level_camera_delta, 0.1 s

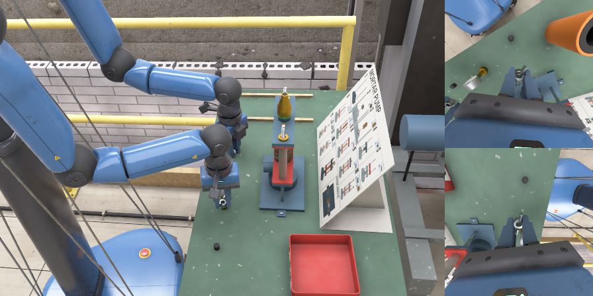R -72 938 788, 0 100 0, -100 0 -8, 18. L -43 939 982, -1 100 0, 70 0 71, 19. Base. Camera 1048, -5 68 73, 100 8 0

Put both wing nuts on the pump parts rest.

R489549494500514500491 L489548489500504499492
